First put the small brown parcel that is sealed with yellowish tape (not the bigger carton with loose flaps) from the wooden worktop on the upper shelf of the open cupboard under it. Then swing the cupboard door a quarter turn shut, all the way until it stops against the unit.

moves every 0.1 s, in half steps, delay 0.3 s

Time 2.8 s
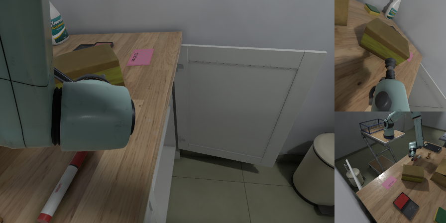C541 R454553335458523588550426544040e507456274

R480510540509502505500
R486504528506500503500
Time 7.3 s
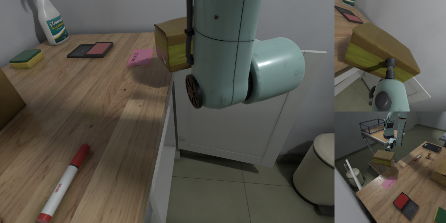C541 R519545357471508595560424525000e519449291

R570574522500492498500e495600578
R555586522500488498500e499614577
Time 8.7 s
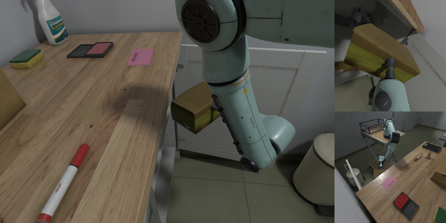C541 R526609371434511574543424549000e516519321

R413558504500474498500e495550479
R411556503498474498500e497550481
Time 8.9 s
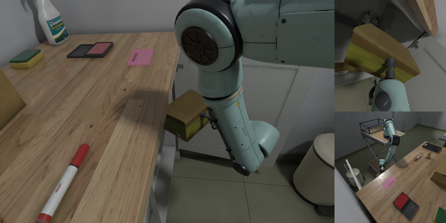C541 R517617372427510567538424553000e516526319

R407552501499474496500e499548482
R407550499499474496500e501546482
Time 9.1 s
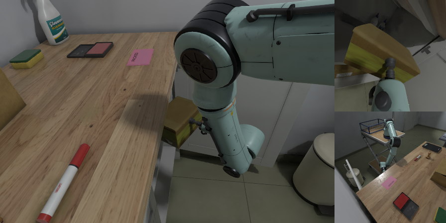C541 R508624372420511559532424556000e515532317

R413548498497474495500e507548483
R419546498497476493500e512546488
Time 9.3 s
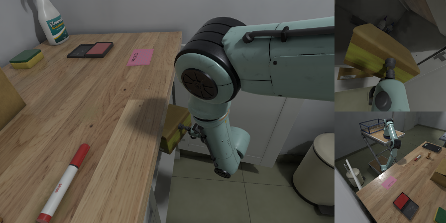C541 R498630372415512551525424560000e515538315

R430540498499480494500e522536503
R441532500499484496500e525530510
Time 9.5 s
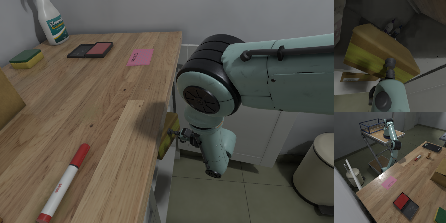C541 R488636372410514542518424563000e515543313

R456526500499488496500e521530505
R466524499499490496500e521528505
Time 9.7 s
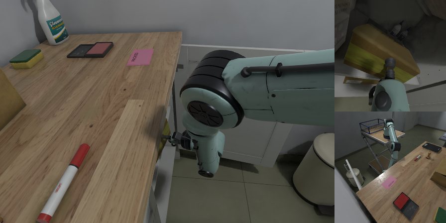C541 R479642372407517534510424565000e516549312

R478522501500494498500e525526510
R488522500e523528505
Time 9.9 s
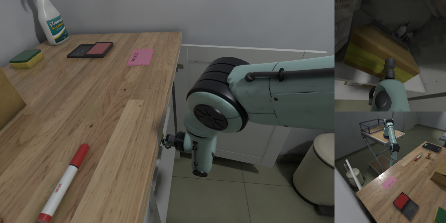C541 R473646372406518528505425566000e519552313

R494520499
R500520498500500500500
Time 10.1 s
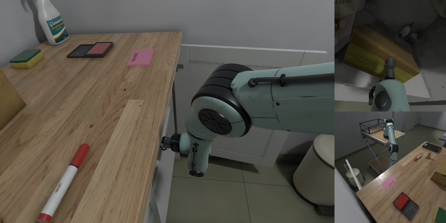C541 R470649372405520525502425566000e521556313

R500516498
R502514498e516514504
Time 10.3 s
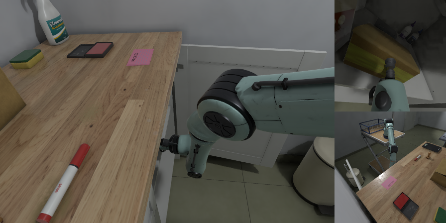C541 R468652372405519525502425566000e524559314

R500506500
hold
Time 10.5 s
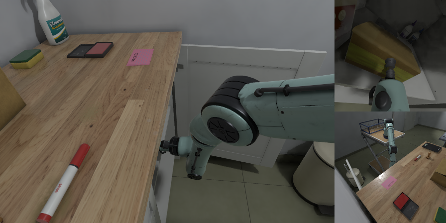C541 R469654372405519525502425566000e526562313

hold
hold
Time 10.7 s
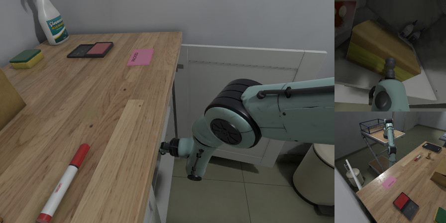C541 R469655372405519525502425566000e527564314

R500498500498500498530
hold
hold
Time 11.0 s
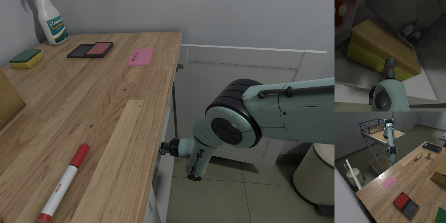C541 R469656372405519525502425566000e528564314

hold
hold
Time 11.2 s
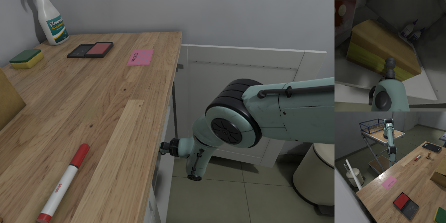C541 R469656372405519524502425566000e528564314

hold
hold
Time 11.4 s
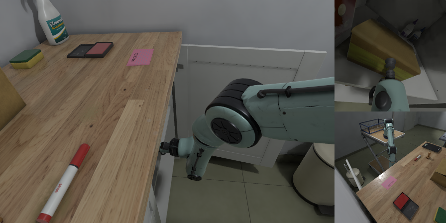C541 R469656372405520525502425566040e528564314

hold
R508496497
R523494493
R544490492
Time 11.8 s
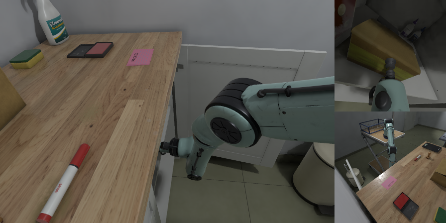C541 R469656372405520525501425566040e528563314

R562482493502498498500
R579472499503496496500
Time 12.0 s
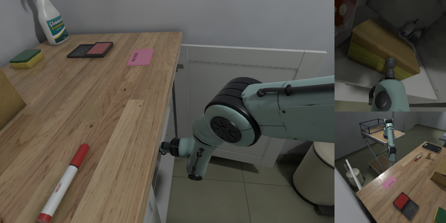C541 R470656372405520525501425566040e528563314

R592460509501496492500e498450528
R596452518501496490500e498446528
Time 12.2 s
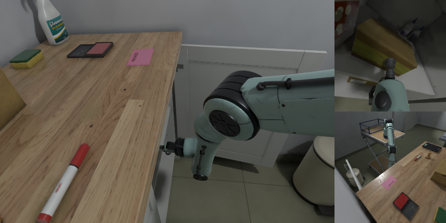C541 R475655371405520525501425566040e527561316

R593446526502496488500e504446531
R590442533502494488500e508446531
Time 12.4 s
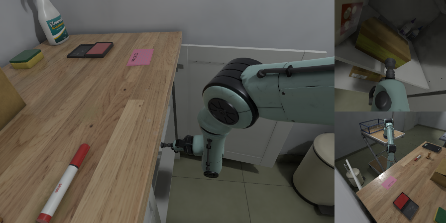C541 R484651371405522523499425566040e527556319

R584438536502494486500e510448528
R581434540504494486500e510448526
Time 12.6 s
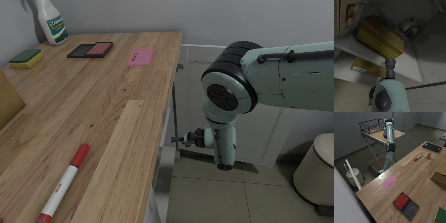C541 R495646374406526522494424565040e526550321

R579432542504494486500e513450524
R577432543502494484500e513452524
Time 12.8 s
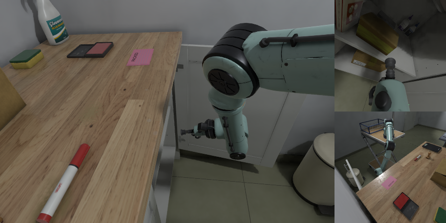C541 R504640378407531520489424565040e527544325

R574432545502494484500e515452522
R574430547504494484500e517454521
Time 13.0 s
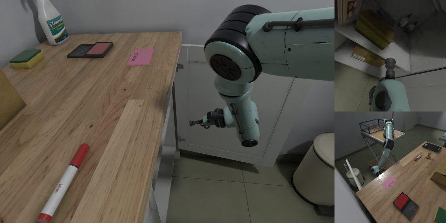C541 R513633382408536519484424563040e528538328

R572428547505494482500e518456519
R570428548505494482500e518458519
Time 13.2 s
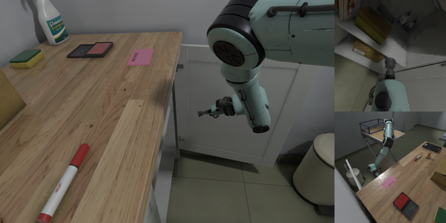C541 R521626388410541517478425562040e529532330

R570430548505496482500e522462517
R568430550505496482500e524464518
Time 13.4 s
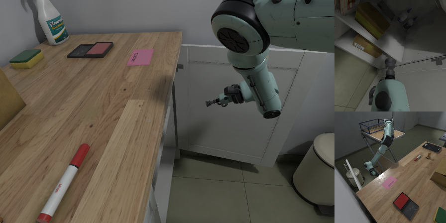C541 R529618393413546516472425560040e531527333

R568428550505494482500e528466518
R567428552505494480500e530468518
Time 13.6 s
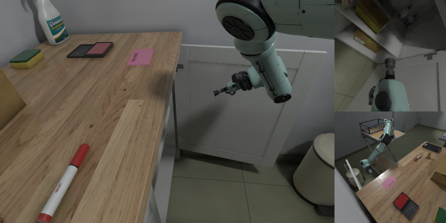C541 R537611398416552515465427558040e533523335

R567430554503494480500e532472519
R569430554503494480500e536476519
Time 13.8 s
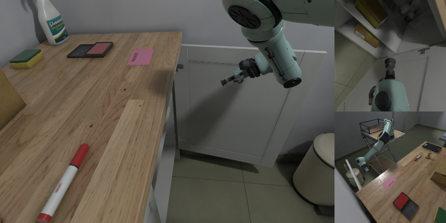C541 R544603404419557515459428557040e536518337

R569432554505494479500e540478520
R569434556505492479500e544482520
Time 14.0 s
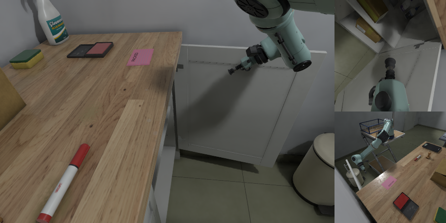C541 R551596410424563514453431554040e539515339

R568436558503492478500e551486522
R568444558503492476500e557492522
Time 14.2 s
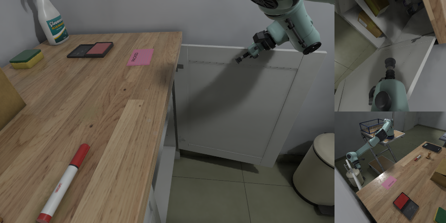C541 R559588417428569513446434552040e543512341

R568452558503492476500e563500523
R563474554503494478500
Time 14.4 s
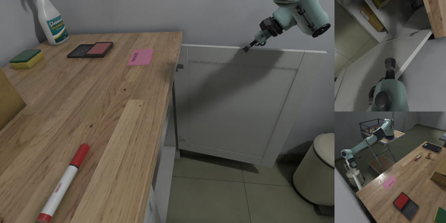C541 R566581423434574512439438549040e547510343

R550504544503494482500
R536532529502496488500
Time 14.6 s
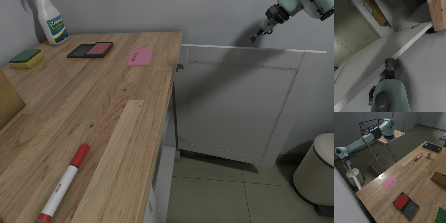C541 R574576430441580511432443547040e554509346

R522552517501498494500
R511558508
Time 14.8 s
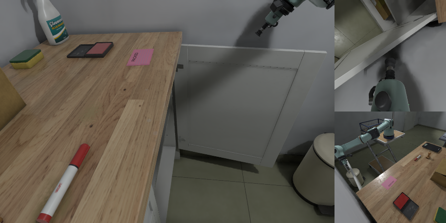C541 R580574436447584510427449545040e561510348

R504556501500500498500
R502546498
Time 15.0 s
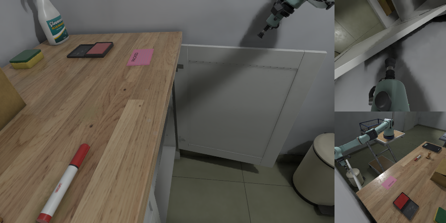C541 R583579439450586509424451543040e567513350

R500536498
R502522498502500500500
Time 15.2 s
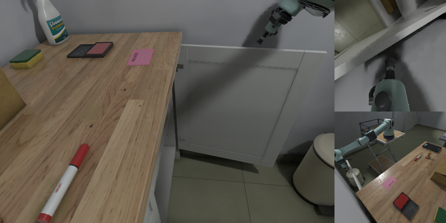C541 R584586440451586509424452543040e571518350

R502508498
hold
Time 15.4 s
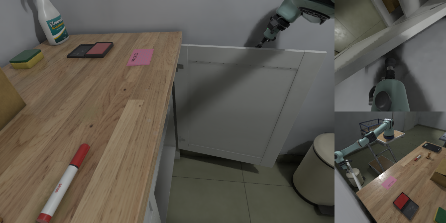C541 R584591440451587509423452543040e572521350

hold
R500496498
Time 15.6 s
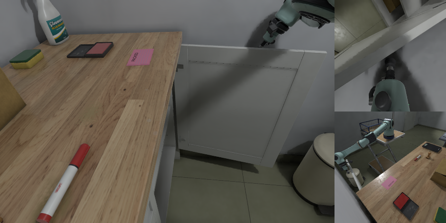C541 R584593440451587509423452543040e573523350

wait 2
R499496496
hold
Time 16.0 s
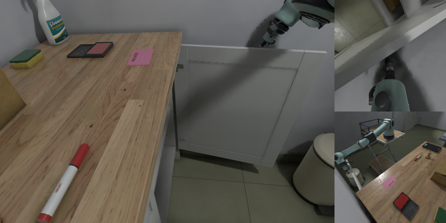C541 R584593440451587509423452543040e573523350

hold
hold
R498496488
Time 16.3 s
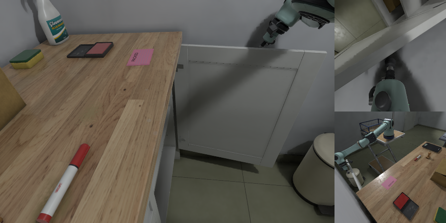C541 R584593440451587509423452543040e572523350

R494496475e465498493
R490498470
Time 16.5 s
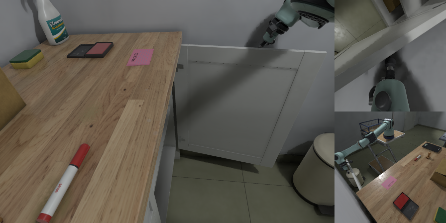C541 R584593440451587509423452543040e572523350

R492500469
R491498466
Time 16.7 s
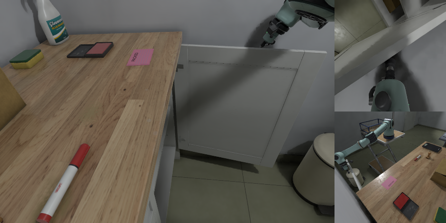C541 R583593438451587510423452543040e571522350

R489498462
R484496455
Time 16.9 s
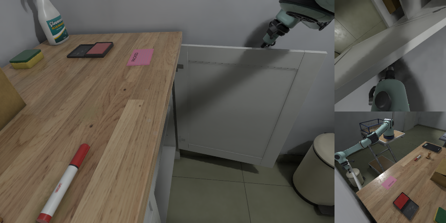C541 R582593435451587510424452543040e566522349

R479496447
R471498435e431486474
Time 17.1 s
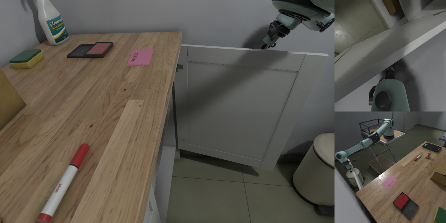C541 R581593431451587510423452543040e561521348

R464498426e424488467
R457498423e423484463
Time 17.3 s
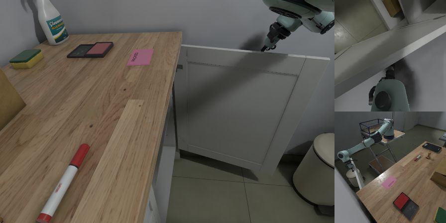C541 R579593426451587510424452543040e556519346

R451498422500500502500e427484459
R446500426499498504500e433486458
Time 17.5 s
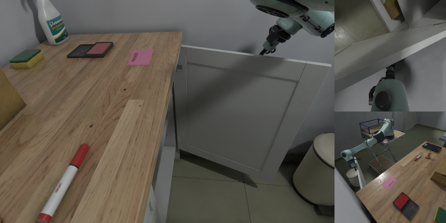C541 R576593419451587510424452543040e548517343

R446500429501498506500e439486459
R443500435501498508500e447486462
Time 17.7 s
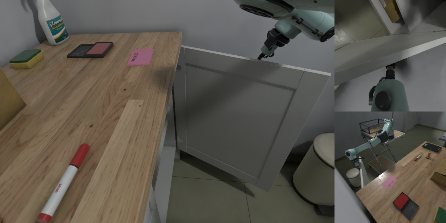C541 R571593410451586510424452543040e539515339

R440502439501498510500e453488463
R439502445501498510500e458490466
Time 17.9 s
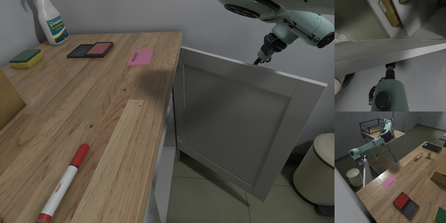C541 R565593402449586510424450542040e532513334

R438502451502496512500e462490466
R440502455502496514500e468490469
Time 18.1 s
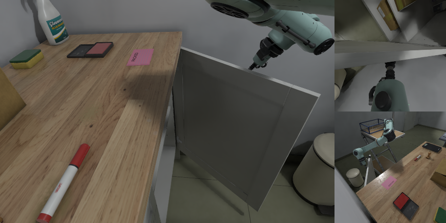C541 R558594395446584510426447541040e525512330

R439504459502498514500e472492472
R439504463502496514500e474492472
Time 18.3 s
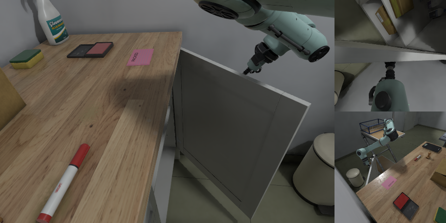C541 R551594390443581510428444541040e520511325

R438504465502496514500e475494474
R440502469502498512500e477494475
